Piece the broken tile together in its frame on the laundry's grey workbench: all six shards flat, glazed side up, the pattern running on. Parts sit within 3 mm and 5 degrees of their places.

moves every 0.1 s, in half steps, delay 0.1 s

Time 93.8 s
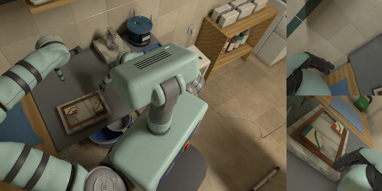C557 R471733418502600500405502469076t512495605i518583606m503584605e564690430 L423652370500600500580500440080t513510603i518411604m503410605e413607286

R561498605499502502500e557466498
R559500603501502502500e543476494
R557506596501500502500
R544516576501500502500
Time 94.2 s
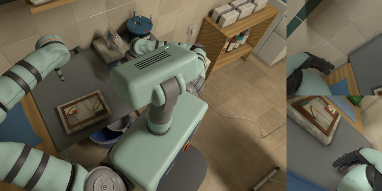C557 R484734442499600499405499470076t512495605i518583606m503584605e575684429 L423652370500600500580500440080t513510603i518411604m503410605e413607286

R530524553
R516526530
R509526511
R504516501
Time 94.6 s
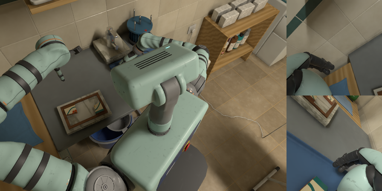C557 R489740450499600499404499470076t512495605i518583606m503584605e575687428 L423652370500600500580500440080t513510603i518411604m503410605e413607286

hold
hold
hold
hold
R506504495t501502500i500498500m500497500
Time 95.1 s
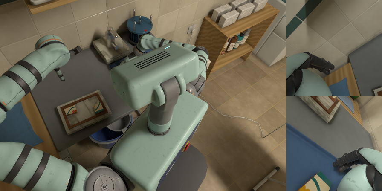C557 R489741450499600500404499470076t512495605i518583606m503584605e575687428 L423652370500600500580500440080t513510603i518411604m503410605e413607286

R510512495t501501500i500499500m500499500
R506514495t500506501i500496500m500497500
R501512496t500502500i500498500
R501512496t500504500i500498500
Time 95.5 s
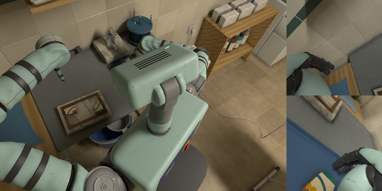C557 R490744450499600500404499470070t513498605i518580606m503581605e576689427 L423652370500600500580500440080t513510603i518411604m503410605e413607286

R501512498t500498499i500500499
Rt500501500i500499500m500499500
Rt500499500i500501500m501500500
hold
